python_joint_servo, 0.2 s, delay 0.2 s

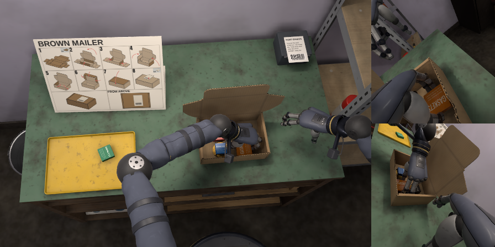R joints 37 54 -34 108 76 -66 -16, 525 -220 122, 5 7 -100, 63 77 9, 96, tips 15 -12 123, 24 105 124, 7 106 125, -10 40 66, -21 39 60. L joints 80 19 -104 81 107 -40 -39, 514 -45 27, -1 0 -100, -2 100 0, 50, tips 14 -14 124, 23 -79 125, 6 -79 125, -10 -43 56, -22 -42 51. Torso joints 681. Base. Camera 145 201 1266, 36 -3 -93, -8 -100 0
right.servo_j([0.647, 0.940, -0.590, 1.885, 1.328, -1.146, -0.277])
right.gripper.move(0.096)
right.move_thumb(0.015, -0.012, 0.123)
right.move_index(0.024, 0.105, 0.124)
right.move_middle(0.007, 0.106, 0.125)
right.move_ring(-0.010, 0.040, 0.066)
right.move_little(-0.021, 0.039, 0.060)
left.servo_j([1.402, 0.331, -1.821, 1.411, 1.873, -0.696, -0.681])
left.gripper.move(0.050)
left.move_thumb(0.014, -0.014, 0.124)
left.move_index(0.023, -0.079, 0.125)
left.move_middle(0.006, -0.079, 0.125)
left.move_ring(-0.010, -0.043, 0.056)
left.move_little(-0.022, -0.042, 0.051)
torso.move(0.681)
base.move(0.000, 0.000, 0.000)

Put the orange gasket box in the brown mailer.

right.servo_j([0.647, 0.940, -0.590, 1.884, 1.329, -1.146, -0.279])
right.move_index(0.024, 0.106, 0.124)
right.move_middle(0.007, 0.107, 0.125)
left.servo_j([1.388, 0.327, -1.831, 1.399, 1.869, -0.677, -0.694])
left.gripper.move(0.054)
left.move_thumb(0.015, -0.011, 0.124)
left.move_index(0.024, -0.081, 0.125)
left.move_middle(0.006, -0.081, 0.125)
left.move_ring(-0.011, -0.044, 0.055)
left.move_little(-0.022, -0.041, 0.051)
